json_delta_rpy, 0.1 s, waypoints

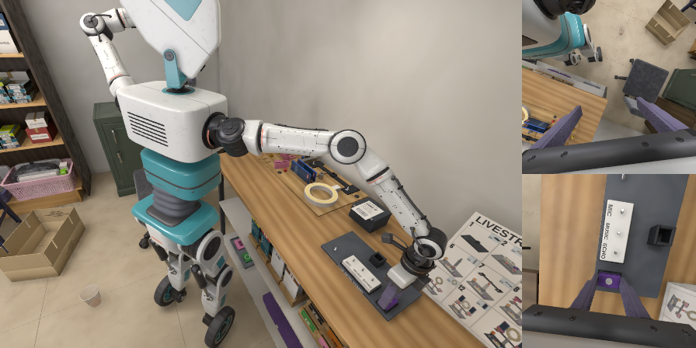R 86 -792 38, 0 1 -100, 87 -50 0, 49. L 339 282 472, 0 0 -100, 0 100 0, 128. Base. Camera -456 -618 720, 72 40 -56, 52 -85 6

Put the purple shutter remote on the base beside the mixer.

{"right": {"position": {"x": 0.0, "y": 0.0, "z": -4.0}, "rotation": {"roll": 0.0, "pitch": -0.1, "yaw": 0.0}, "grip": 0.31}, "left": {"position": {"x": 0.7, "y": -0.6, "z": -0.1}}}
